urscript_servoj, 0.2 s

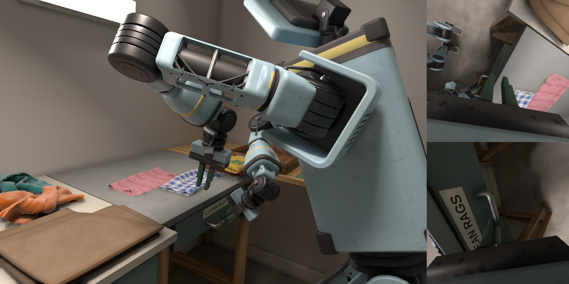R joints 95 1 -131 110 22 -88 43, 368 -1 730, 66 2 -75, -75 -2 -66, 11. L joints 134 38 -125 139 72 -65 27, 360 163 910, 21 0 -98, 95 26 20, 16. Torso joints 435. Base. Camera -97 792 1192, 55 -81 -19, -82 -57 7
servoj([1.6623, 0.0096, -2.2817, 1.9272, 0.3766, -1.5387, 0.7551]) # right
rq_move(229) # right
servoj([2.3431, 0.6703, -2.1798, 2.4232, 1.2522, -1.1432, 0.4733]) # left
rq_move(218) # left
set_torso([0.435])
set_base([0.000, 0.000, 0.0000])

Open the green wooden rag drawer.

servoj([1.6632, 0.0164, -2.2798, 1.9334, 0.3755, -1.5333, 0.7607]) # right
rq_move(238) # right
servoj([2.3433, 0.6697, -2.1793, 2.4236, 1.2524, -1.1437, 0.4742]) # left
